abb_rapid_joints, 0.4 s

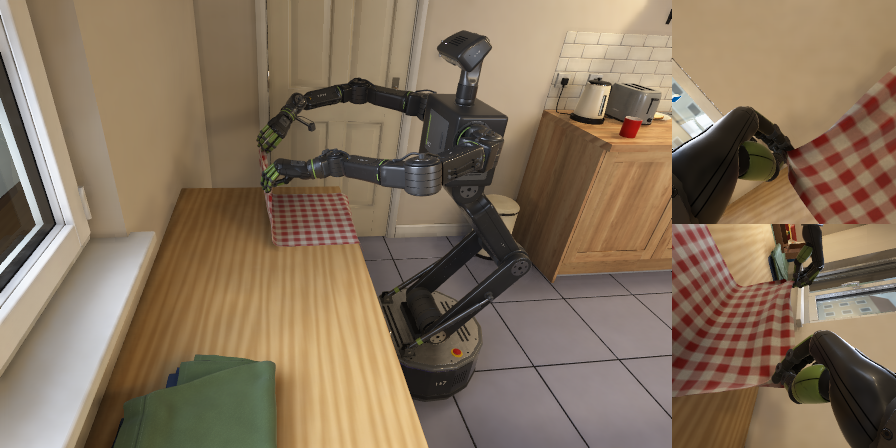R joints 93 44 -97 72 -46 33 86, 672 -179 1002, 66 12 -74, 4 98 19, 0, tips 14 57 117, 22 46 122, 3 59 127, -13 49 122, -28 52 109. L joints 92 40 -104 98 9 -50 94, 668 136 1003, 61 -8 -79, -78 8 -62, 0, tips 12 -53 119, 21 -54 125, 4 -59 126, -12 -50 122, -28 -52 109. Torso joints 392. Base. Camera 690 1321 1574, -17 -85 -51, -99 16 5
T_ROB_R: MoveAbsJ [92.9,44.2,-97.1,72.2,-46.1,33.1,85.9], vmax, fine, tool0;
T_ROB_R: g_MoveTo 0.0;
T_ROB_R: Set_thumb [14.0,56.7,117.2];
T_ROB_R: Set_index [22.3,46.3,122.0];
T_ROB_R: Set_middle [3.0,58.7,126.6];
T_ROB_R: Set_ring [-12.8,49.5,122.0];
T_ROB_R: Set_little [-28.0,51.6,109.1];
T_ROB_L: MoveAbsJ [92.3,39.7,-103.6,97.9,9.0,-49.9,94.3], vmax, fine, tool0;
T_ROB_L: g_MoveTo 0.0;
T_ROB_L: Set_thumb [11.6,-53.2,118.6];
T_ROB_L: Set_index [21.2,-54.0,125.2];
T_ROB_L: Set_middle [3.9,-58.9,126.2];
T_ROB_L: Set_ring [-12.4,-50.3,122.0];
T_ROB_L: Set_little [-27.6,-51.7,109.4];
Set_torso [391.7];
Set_base [0.0,0.0,0.0];

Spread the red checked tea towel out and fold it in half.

T_ROB_R: MoveAbsJ [92.7,48.8,-100.0,81.3,-48.6,28.6,88.5], vmax, fine, tool0;
T_ROB_R: Set_thumb [19.7,76.2,104.0];
T_ROB_R: Set_index [19.2,35.1,115.9];
T_ROB_R: Set_middle [4.8,42.6,118.5];
T_ROB_R: Set_ring [-12.8,50.1,122.0];
T_ROB_R: Set_little [-28.0,51.6,109.2];
T_ROB_L: MoveAbsJ [90.4,42.5,-104.8,104.8,5.5,-54.1,97.0], vmax, fine, tool0;
T_ROB_L: Set_thumb [20.3,-75.8,104.1];
T_ROB_L: Set_index [19.0,-33.6,114.5];
T_ROB_L: Set_middle [4.9,-44.8,119.1];
T_ROB_L: Set_ring [-12.5,-51.1,122.1];
T_ROB_L: Set_little [-27.5,-52.1,109.4];
Set_torso [392.9];
Set_base [-0.1,0.0,0.0];
